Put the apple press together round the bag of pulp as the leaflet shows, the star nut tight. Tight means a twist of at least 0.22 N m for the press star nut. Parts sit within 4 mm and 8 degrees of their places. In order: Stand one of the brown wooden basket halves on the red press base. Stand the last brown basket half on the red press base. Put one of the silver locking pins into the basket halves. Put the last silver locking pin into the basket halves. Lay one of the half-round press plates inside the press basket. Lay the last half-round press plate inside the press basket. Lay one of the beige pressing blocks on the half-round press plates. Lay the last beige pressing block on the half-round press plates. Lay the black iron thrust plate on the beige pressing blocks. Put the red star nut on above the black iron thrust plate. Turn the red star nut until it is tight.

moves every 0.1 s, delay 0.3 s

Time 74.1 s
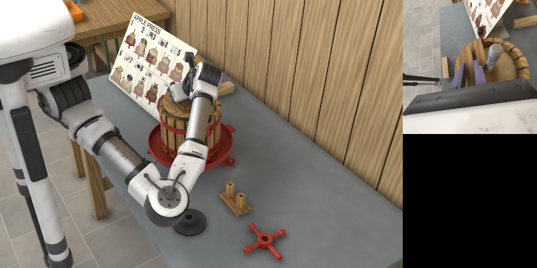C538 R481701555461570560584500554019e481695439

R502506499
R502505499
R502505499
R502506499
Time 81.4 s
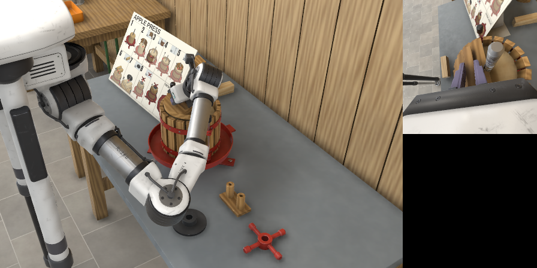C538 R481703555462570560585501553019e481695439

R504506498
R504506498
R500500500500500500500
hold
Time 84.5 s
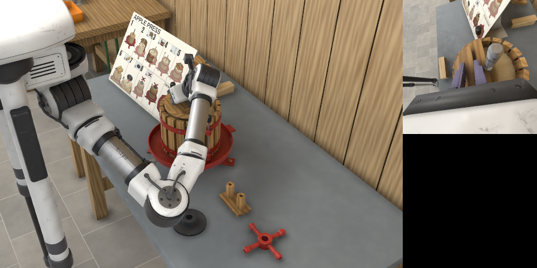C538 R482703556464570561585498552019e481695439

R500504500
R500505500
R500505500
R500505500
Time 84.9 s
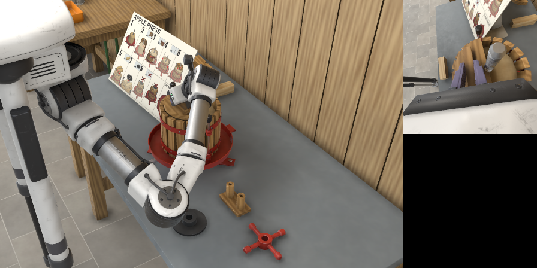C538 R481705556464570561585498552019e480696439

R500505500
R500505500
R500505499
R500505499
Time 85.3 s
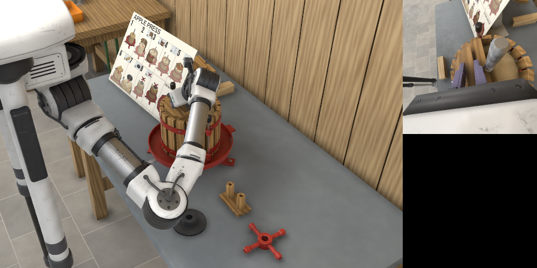C538 R481707556464570561585498552019e480697439

R500505500
R500505500
R500505500
R500505500
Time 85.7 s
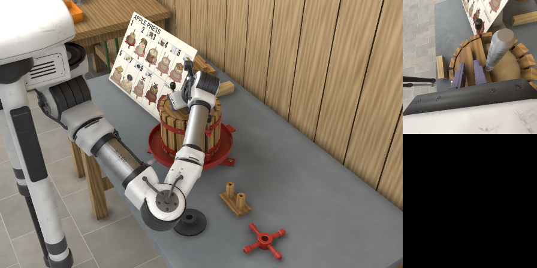C538 R481709556464570561585498552019e479699438

R500500500
hold
R500499500500500499500
hold
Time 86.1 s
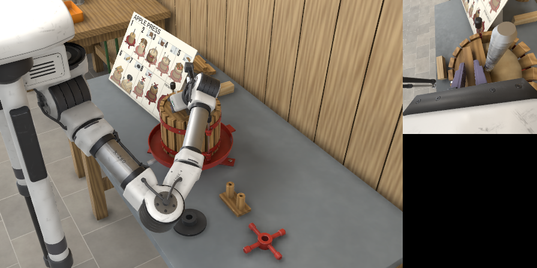C538 R481710556463569562585499552019e478699438

R500500500
hold
R500500500500500499514
R500500500500500499513
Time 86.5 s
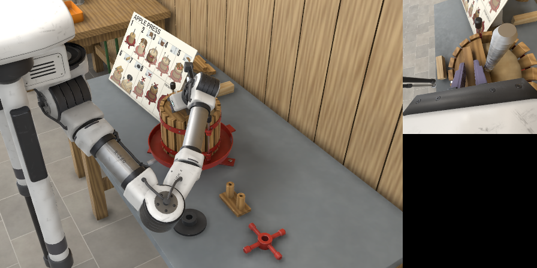C538 R481710556464570562585498552019e478699438

hold
hold
hold
hold
hold
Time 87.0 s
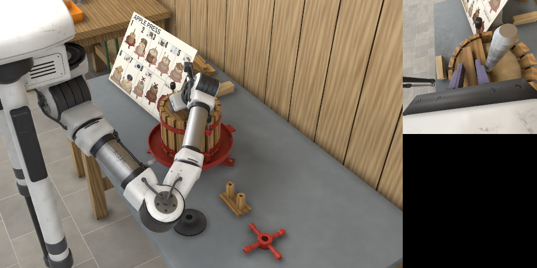C538 R481710556464570562585497552033e478699438

hold
R499496500
R499490499
R497483497
R496479495
R499476493
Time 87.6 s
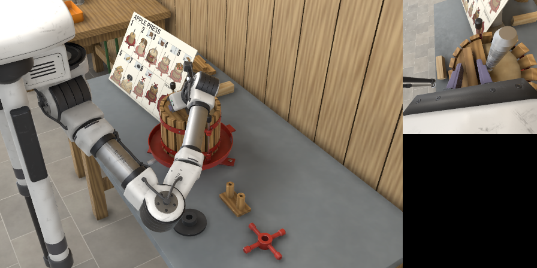C538 R481708556464570562585497552032e479698438

R506476490499500500500
R518481487
R529488488499499500512
R538494496498499499500
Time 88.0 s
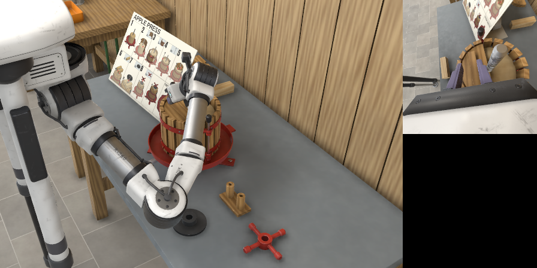C538 R481698553465570562585497552032e481693437

R542498507496499499500
R542501520495500498500
R539503530495500497500
R534505538494500497500
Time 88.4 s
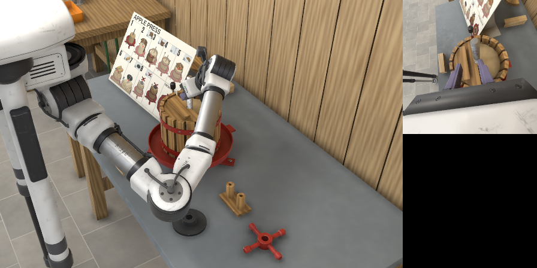C538 R495695551464573559585498553044e486687439

R529508543494501496500
R521511547493502496500
R515513549493503496500
R510515551494503496500
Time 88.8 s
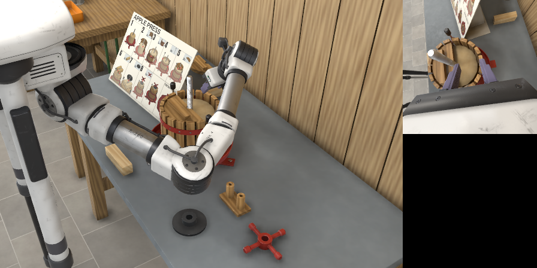C538 R510696566467578553584499554044e498679455

R508517552494503496500
R506518553493503496500
R506518552493503496500
R505517550494503496500
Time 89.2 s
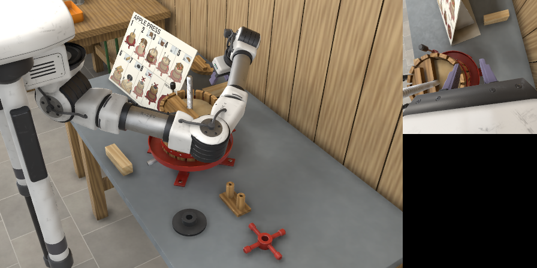C538 R515701587473584546586500551044e506672475

R505516547494503496500
R504513539495502496500
R504510530496502497500
R502506516
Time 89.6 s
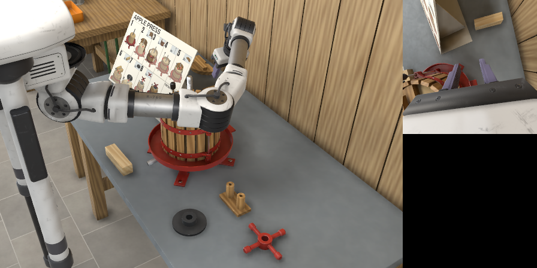C538 R517708608478590539588501548044e507668498

hold
hold
R500500500
hold
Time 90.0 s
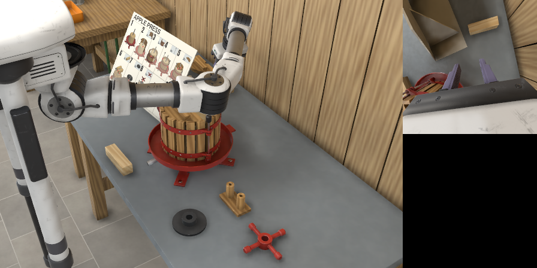C538 R518711616481591536589501546044e506666508

Re502485500
hold
Re501457499
Re499447502
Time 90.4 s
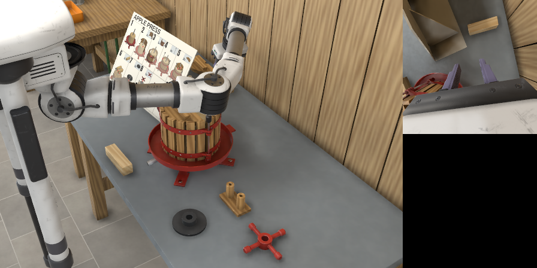C538 R518711616481591536589501546044e506664508

R502499499e496448505
Re493459507
Re491460510
Re489463512
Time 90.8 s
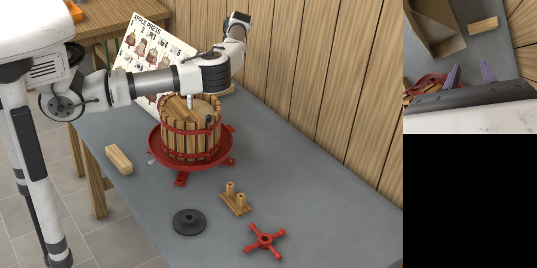C538 R518711616481591536589500546044e506647508

R500499499e488466514
R500500499e487470515
Re486473516
Re485475518
